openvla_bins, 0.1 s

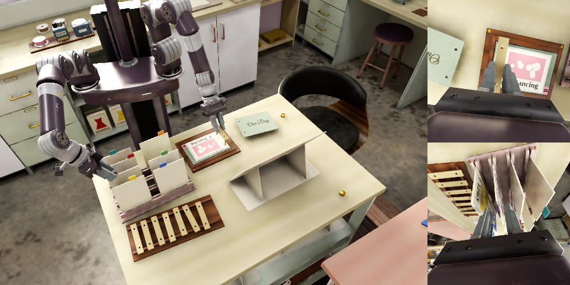R -352 104 1055, 47 46 75, -47 -59 66, 28. L 24 -61 1329, 27 88 39, -87 39 -29, 19. Base. Camera 1011, -6 -68 -73

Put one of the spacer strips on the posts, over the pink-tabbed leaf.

128 129 129 128 128 128 77 128 129 129 128 128 128 0 128 128 128
